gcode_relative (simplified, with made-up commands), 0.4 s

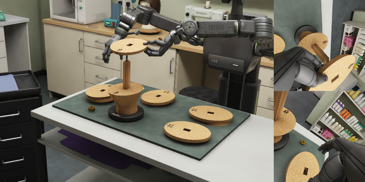R 568 -381 1074, 0 1 -100, 98 -21 0, 78, tips 13 -6 104, 20 84 105, 5 85 105, -8 34 55, -18 33 50. L 633 -157 1185, 57 -81 10, -15 1 99, 8, tips 14 -27 105, 17 -49 105, 3 -47 106, -10 -44 102, -23 -45 92. Base. Camera 1923 733 1591, -76 -54 -36, -59 81 2

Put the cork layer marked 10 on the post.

T1 G91 G1 X2.7 Y-51.0 Z-50.7 A-0.2 B-0.2 C1.5 S77.9
T2 G91 G1 X4.8 Y-0.8 Z-0.5 A-0.1 B0.0 C-1.0 S0.0
